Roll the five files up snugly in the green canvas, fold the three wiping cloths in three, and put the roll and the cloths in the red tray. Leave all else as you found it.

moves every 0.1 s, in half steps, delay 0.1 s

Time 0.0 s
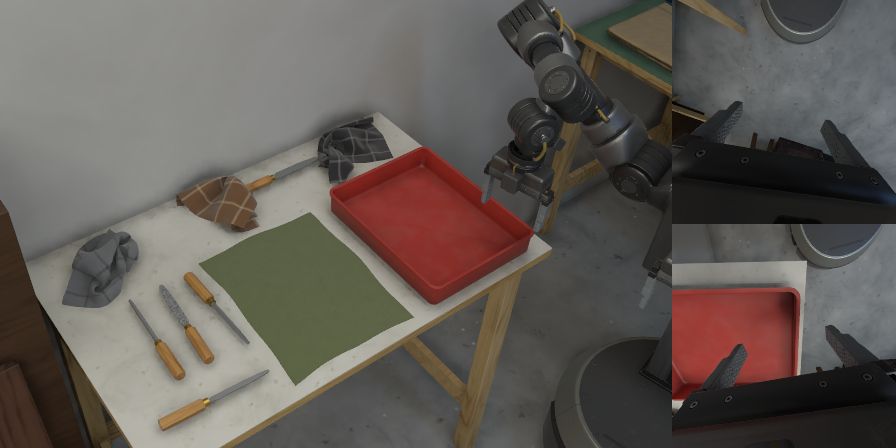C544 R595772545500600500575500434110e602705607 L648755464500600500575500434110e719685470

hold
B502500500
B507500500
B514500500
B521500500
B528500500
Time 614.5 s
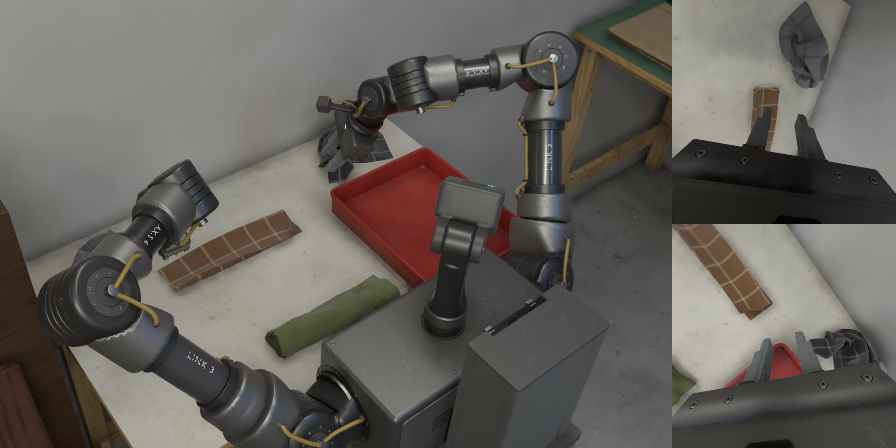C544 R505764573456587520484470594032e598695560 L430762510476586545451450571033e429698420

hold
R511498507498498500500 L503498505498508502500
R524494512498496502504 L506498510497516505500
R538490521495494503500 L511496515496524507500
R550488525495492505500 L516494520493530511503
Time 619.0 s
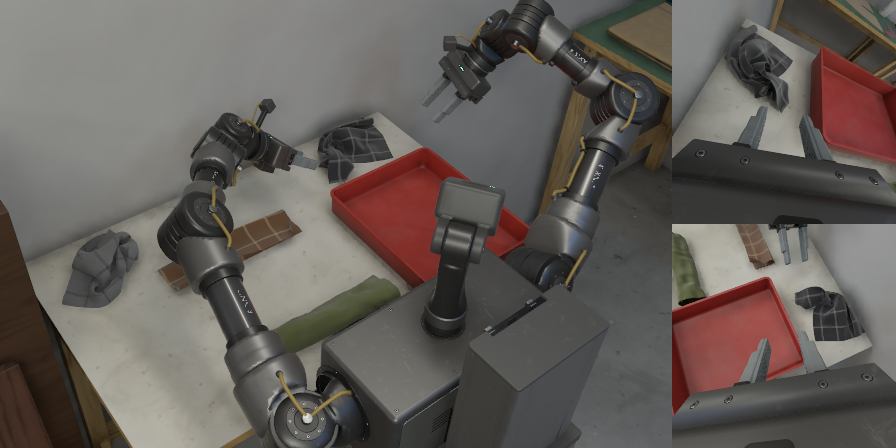C544 R557752599440579487460484590039e643721568 L496783595573557539557481420046e450740496

L531542515526518502500
L526538510522516503500
L519532506518512502500
L515524505514510501500
hold
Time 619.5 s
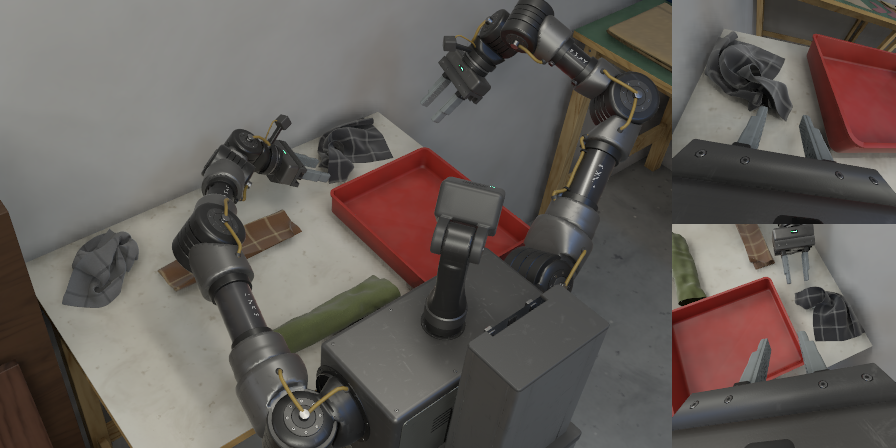C544 R557752599440579487460484590039e643721568 L503793599577551538545498411046e454751501

L502504500
hold
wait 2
L502502500
L505508503
L509514504
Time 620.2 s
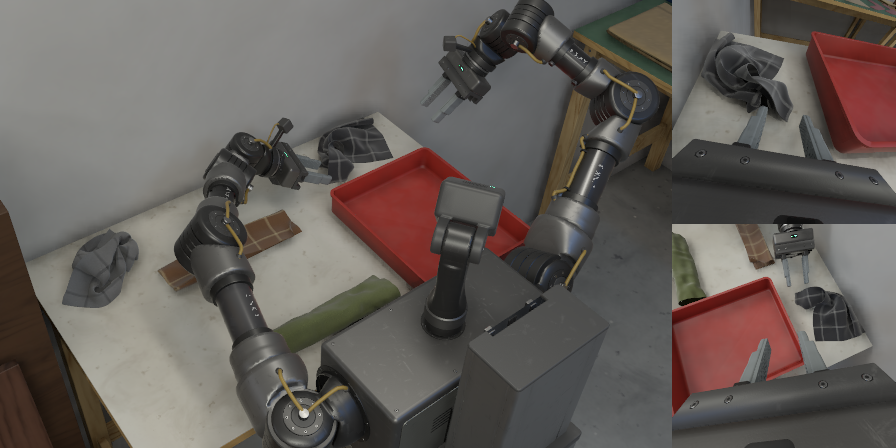C544 R557752599440579487460484590039e643721568 L504794599578550538544500410046e455753502

L511516505
L517514508
L521512509500500500503
L521508509
L517506508
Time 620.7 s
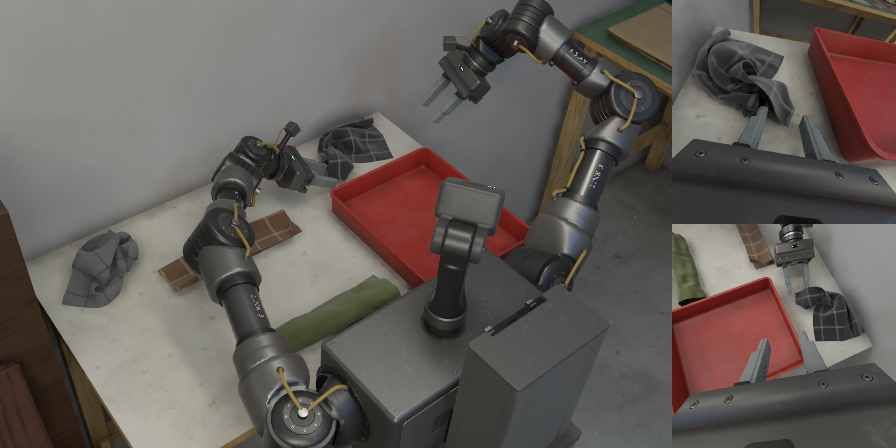C544 R557752599440579487460484590039e643721568 L508798601578550538544500410046e458756504

L515502505
L512502503500500500484
hold
L502500498500500500473
L501498496
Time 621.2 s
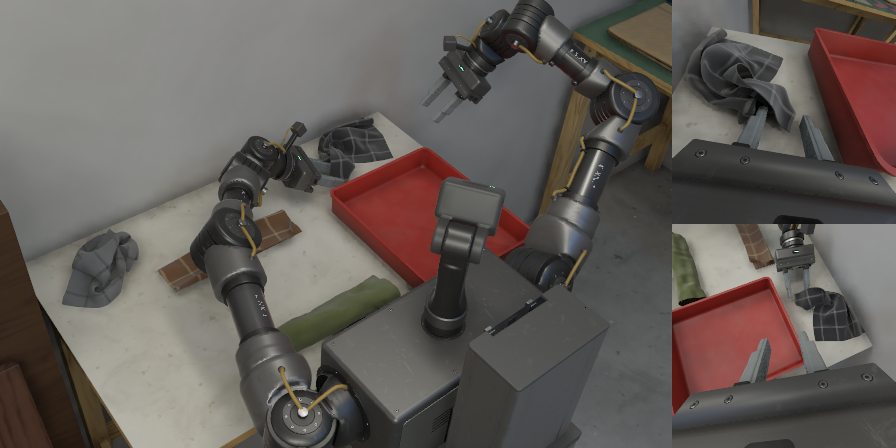C544 R557752599440579487460484590039e643721568 L511798602578550538544500410039e461757505

L501498496500500500479
L501498496
L501500496500500500495
L501500496500500500494
hold
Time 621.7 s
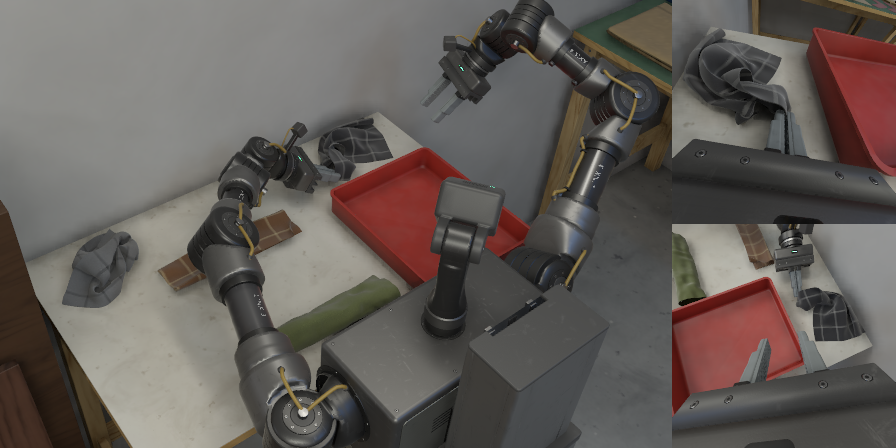C544 R557752599440579487460484590039e643721568 L511798601578550538544500410002e460756504

L500500498
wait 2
L496490501500498502500
L491478502499496504500
L483464502499492504500
L479456501499490506500
